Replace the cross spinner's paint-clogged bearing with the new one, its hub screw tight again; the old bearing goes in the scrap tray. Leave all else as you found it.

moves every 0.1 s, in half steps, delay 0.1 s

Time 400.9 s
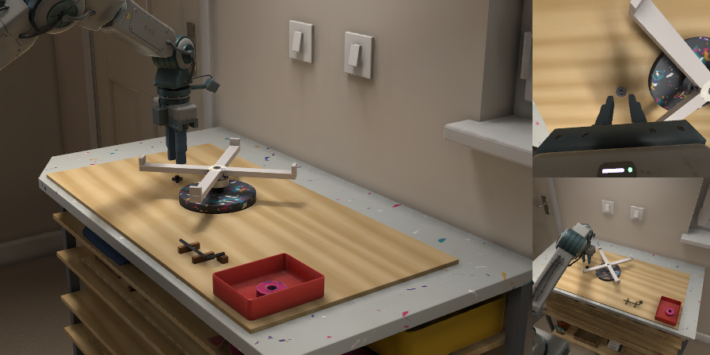C519 R453634664500600500557500418026e411539597

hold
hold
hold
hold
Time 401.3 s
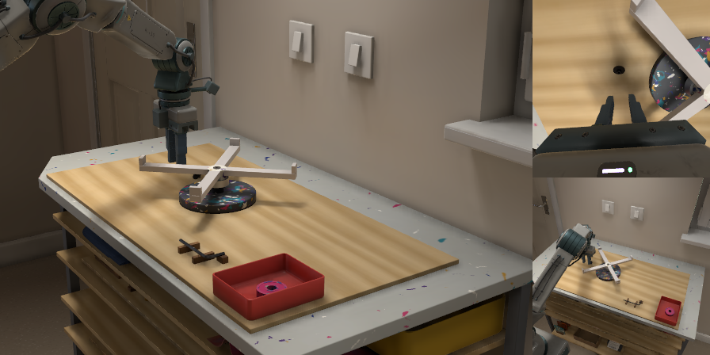C519 R453634665500600500557500418026e411539597

R505500504505498491500
R510502508511498480500
R517504512515498467500
R523506514520496460500
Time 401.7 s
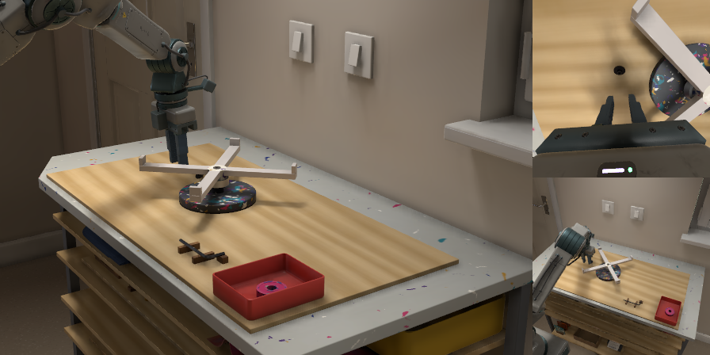C519 R455634666510599505558498419026e410537596

R522504516520494458500
R520502515520494460500
R514502513517496468500
R509502510512496477500
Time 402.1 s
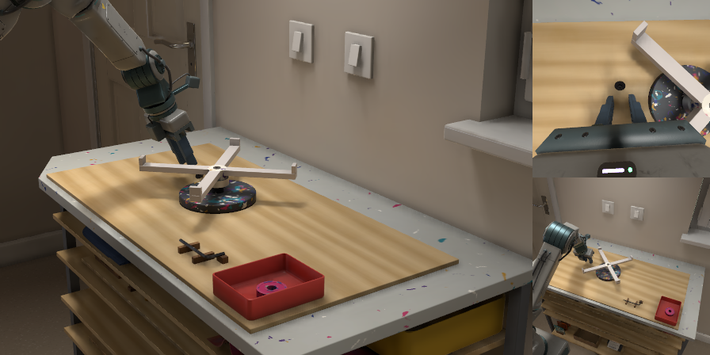C519 R459635669537591520560493420026e401529599

R504500506506498487500
hold
hold
R508508503500502500500
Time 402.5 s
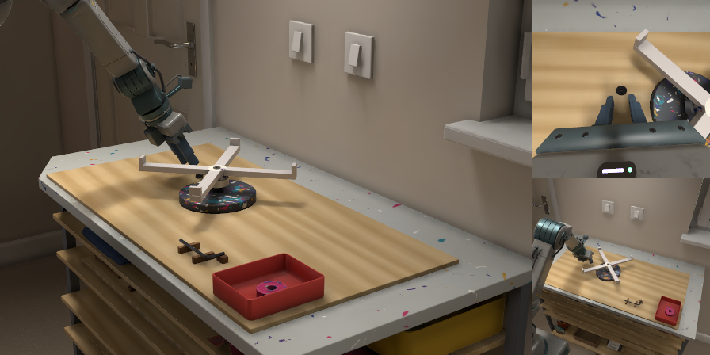C519 R460635670544586524560491421026e396526604

R513516506
R515522507500502500500
R515522505500502500497
R513520506
